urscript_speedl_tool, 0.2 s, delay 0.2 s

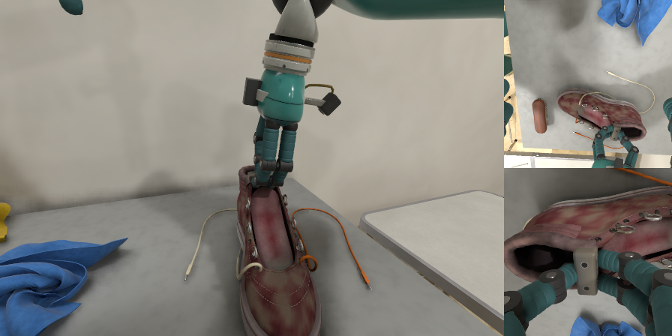R 16 125 317, -16 98 13, 19 16 -97, 12, tips 0 -16 145, 12 14 146, -12 13 146. L -145 -81 177, 0 100 -1, -32 1 95, 126, tips 0 75 145, 12 -74 147, -12 -74 147. Base. Head -9 20. Camera 1074, 0 34 94, 100 0 0

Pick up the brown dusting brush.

speedl(in_tool([0.000, 0.000, 0.000, 0.00, 0.00, 0.00]), a=5) # right
rq_move(255) # right
set_thumb([0.000, 0.000, 0.000]) # right
set_index([0.000, 0.000, 0.000]) # right
set_middle([0.000, 0.000, 0.000]) # right
speedl(in_tool([0.000, 0.000, 0.000, 0.00, 0.00, 0.00]), a=5) # left
rq_move(0) # left
set_thumb([0.000, 0.000, 0.000]) # left
set_index([0.000, 0.000, 0.000]) # left
set_middle([0.000, 0.000, 0.000]) # left
set_base([0.000, 0.000, 0.00])
set_head([-0.01, 0.02])
